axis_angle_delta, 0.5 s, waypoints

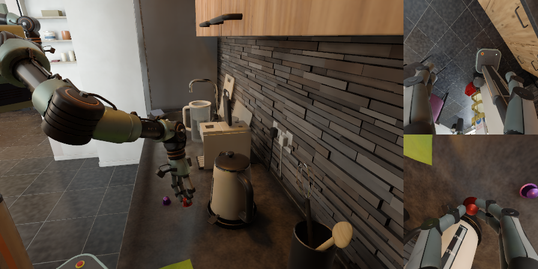R 322 -589 93, -6 -24 -97, 25 94 -25, 16, tips 0 -17 145, 12 16 146, -12 16 146. L 314 326 438, 0 0 -100, 0 -100 0, 126, tips 0 75 145, 12 -74 147, -12 -74 147. Camera -149 -1027 605, 73 56 -40, 60 -80 -2

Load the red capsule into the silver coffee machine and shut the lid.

right position: 9.2 5.4 7.2; rotation: -0.24 -0.12 0.96 17.0; gripper: 0.0; thumb: 0.0 0.7 -0.3; index: 0.0 -0.7 -0.3; middle: 0.0 -0.7 -0.2
left position: 0.0 0.0 0.0; rotation: -0.56 -0.82 -0.09 0.1
